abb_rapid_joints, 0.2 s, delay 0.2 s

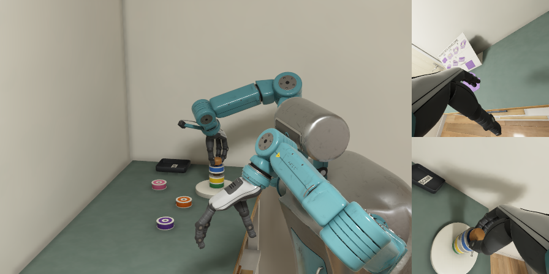R joints 46 141 -38 118 103 -97 133, 248 -582 116, 0 0 -100, -74 -67 0, 26, tips 15 25 124, 22 66 126, 4 66 125. L joints 147 44 -81 123 97 -98 80, 453 149 205, 0 0 -100, -100 0 0, 96, tips 15 12 123, 21 -106 124, 4 -106 125. Torso joints 123. Base. Camera 808 1217 773, -27 -92 -29, -96 28 -1
T_ROB_R: MoveAbsJ [45.8,141.4,-37.7,117.9,103.3,-97.2,133.0], vmax, fine, tool0;
T_ROB_R: g_MoveTo 26.1;
T_ROB_R: Set_thumb [15.5,25.1,124.5];
T_ROB_R: Set_index [21.8,66.0,125.6];
T_ROB_R: Set_middle [4.4,66.4,125.0];
T_ROB_L: MoveAbsJ [147.2,44.2,-80.6,123.5,97.0,-98.1,79.9], vmax, fine, tool0;
T_ROB_L: g_MoveTo 96.0;
T_ROB_L: Set_thumb [15.2,12.0,123.1];
T_ROB_L: Set_index [21.2,-105.7,124.2];
T_ROB_L: Set_middle [4.1,-106.2,125.3];
Set_torso [123.2];
Set_base [0.0,0.0,0.0];

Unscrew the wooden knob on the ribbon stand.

T_ROB_R: MoveAbsJ [73.3,146.4,-49.0,130.9,87.4,-77.8,82.4], vmax, fine, tool0;
T_ROB_R: g_MoveTo 11.3;
T_ROB_R: Set_thumb [17.3,51.0,116.4];
T_ROB_R: Set_index [20.4,47.8,119.6];
T_ROB_R: Set_middle [4.8,59.0,122.5];
T_ROB_L: MoveAbsJ [147.3,44.1,-80.5,123.4,97.0,-98.2,79.9], vmax, fine, tool0;
Set_base [0.1,0.1,0.0];
